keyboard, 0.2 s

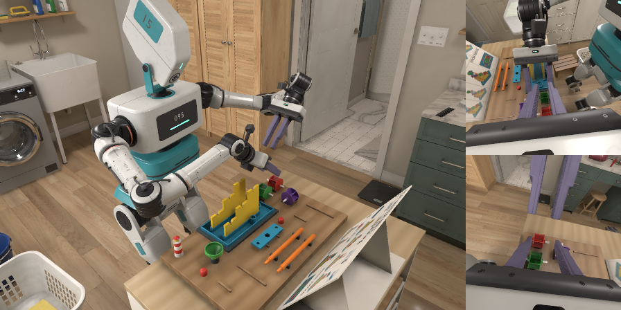R 117 691 1058, 52 70 49, 74 -8 -67, 58. L 114 594 1081, -49 70 -52, -73 0 68, 24. Camera 832, -2 51 86, 100 3 0

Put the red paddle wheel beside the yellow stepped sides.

R> d11 f12 w19 i2 e1 j3
